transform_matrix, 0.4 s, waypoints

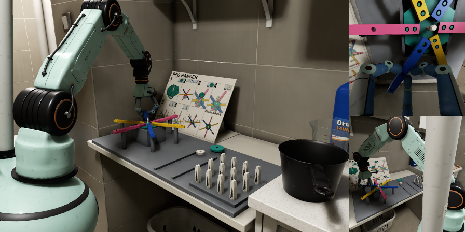R 483 270 107, 1 -1 -100, -84 54 -1, 17, tips 0 -19 133, 12 9 131, -12 9 131. Base. Camera -288 -783 479, 65 71 -28, 73 -68 -2
matrix: -0.540 -0.842 0.008 0.483 -0.842 0.540 -0.009 0.270 0.004 -0.012 -1.000 0.107; gripper: 0.017; thumb: 0.000 -0.019 0.133; index: 0.012 0.009 0.131; middle: -0.012 0.009 0.131
base: 0.000 0.000 0.000

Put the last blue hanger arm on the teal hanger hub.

matrix: -0.540 -0.842 0.008 0.483 -0.842 0.540 -0.010 0.269 0.004 -0.012 -1.000 0.100; gripper: 0.003; thumb: 0.000 -0.016 0.130; index: 0.011 0.006 0.129; middle: -0.010 0.006 0.130
base: -0.001 0.000 0.000
